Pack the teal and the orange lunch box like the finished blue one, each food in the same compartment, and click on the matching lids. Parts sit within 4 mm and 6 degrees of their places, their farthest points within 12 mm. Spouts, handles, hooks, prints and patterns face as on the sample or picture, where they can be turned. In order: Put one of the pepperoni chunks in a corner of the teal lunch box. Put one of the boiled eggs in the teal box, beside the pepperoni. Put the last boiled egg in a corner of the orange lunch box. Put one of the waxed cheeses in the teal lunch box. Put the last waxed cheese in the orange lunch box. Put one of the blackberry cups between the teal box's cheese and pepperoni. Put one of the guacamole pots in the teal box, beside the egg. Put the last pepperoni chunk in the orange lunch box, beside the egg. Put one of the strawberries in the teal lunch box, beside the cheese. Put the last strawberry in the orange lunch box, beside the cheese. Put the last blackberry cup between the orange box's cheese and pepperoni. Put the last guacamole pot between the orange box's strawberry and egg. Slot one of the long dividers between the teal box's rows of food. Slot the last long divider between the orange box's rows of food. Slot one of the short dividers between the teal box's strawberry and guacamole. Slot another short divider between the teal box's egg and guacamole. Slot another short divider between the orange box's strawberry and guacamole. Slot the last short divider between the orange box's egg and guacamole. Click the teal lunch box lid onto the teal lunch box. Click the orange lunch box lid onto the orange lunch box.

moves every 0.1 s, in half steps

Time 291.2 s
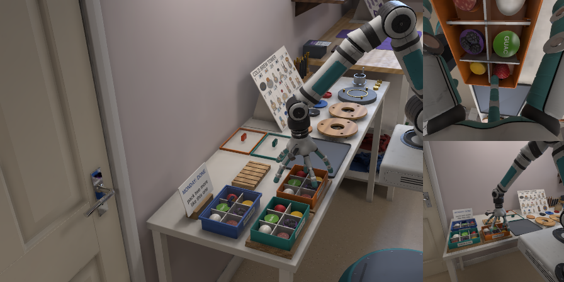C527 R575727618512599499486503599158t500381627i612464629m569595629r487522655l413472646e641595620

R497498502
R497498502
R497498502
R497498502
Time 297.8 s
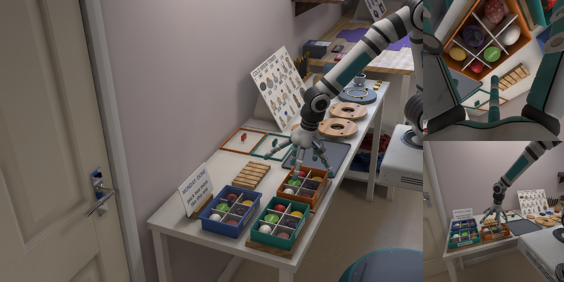C527 R567714607481598504418482555158t500381627i612464629m569595629r487522655l413472646e659589618

R459504405497500488500
R454504399498500485500
R453504397496500483500
R455504396495500484500
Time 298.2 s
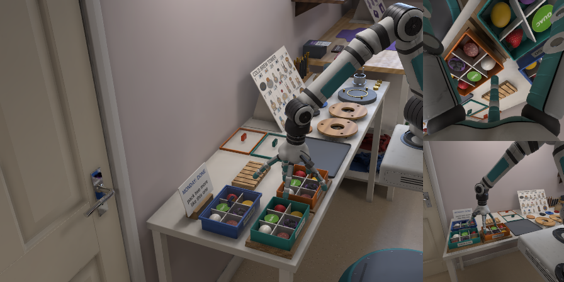C527 R556716585493600502417493555158t500381627i612464629m569595629r487522655l413472646e643594610

R455502396495500484500
R453502397496500483500
R453504397498500485500
R456504398496500486500
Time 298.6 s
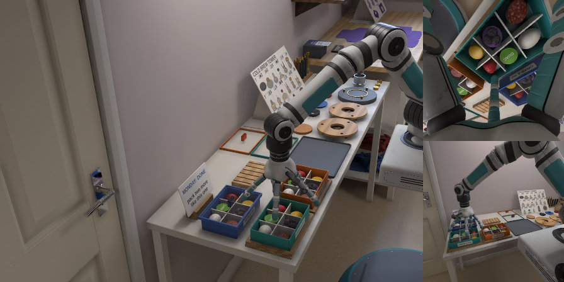C527 R546717561505600501417504556158t500381627i612464629m569595629r487522655l413472646e628605599

R458502404497500488500
R462500415496500490500
R475498438497500495500
R486492466
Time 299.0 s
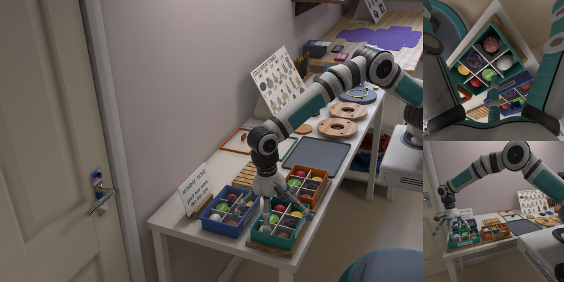C527 R539717544512599499418511556158t500381627i612464629m569595629r487522655l413472646e617618589

R496490486497500499500
R500494496
R500496500
hold
hold
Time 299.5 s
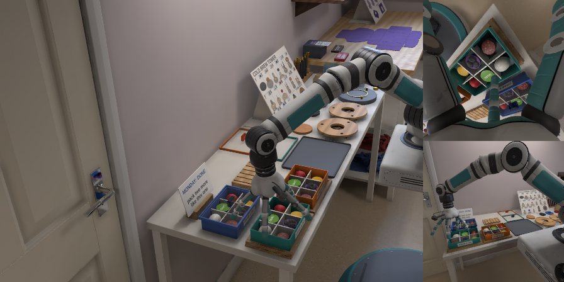C527 R538716543513599498418512555158t500381627i612464629m569595629r487522655l413472646e616620589

hold
R503512501501500502500
R504526500
R504534500
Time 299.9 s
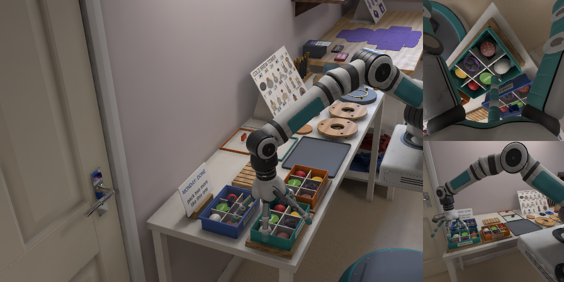C527 R538720543512599499417511555158t500381627i612464629m569595629r487522655l413472646e616621588

R503534501
R503528501
R503518501
R500508500
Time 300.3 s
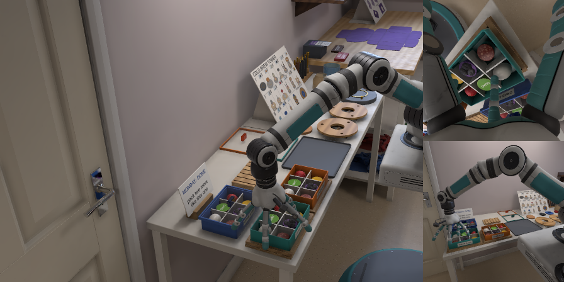C527 R538726543512599499417511555158t500381627i612464629m569595629r487522655l413472646e614623587

hold
R499500498
R498500497
R498500497
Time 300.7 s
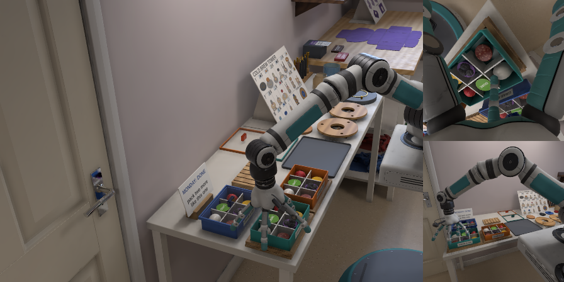C527 R538726542512599499417511555158t500381627i612464629m569595629r486521655l413472646e614624587

R499498498
hold
hold
R504498502
hold
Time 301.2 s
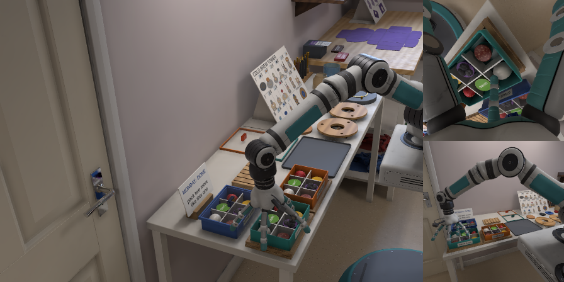C527 R537726542512599499417511555158t500381627i612464629m569595629r487521655l413472646e613624587

R504490502
R504476502
R503458501
R503446501
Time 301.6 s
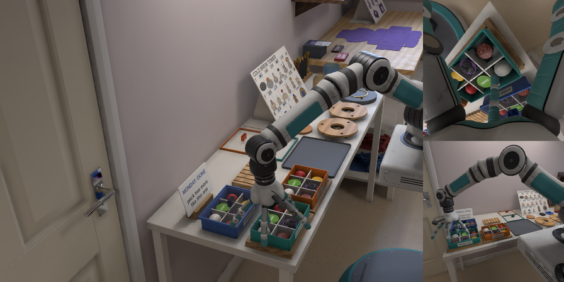C527 R537721542512599499417511555158t500381627i612464629m569595629r488522655l413472646e615622587

R503452501
R503466501
R503482501
R503490501
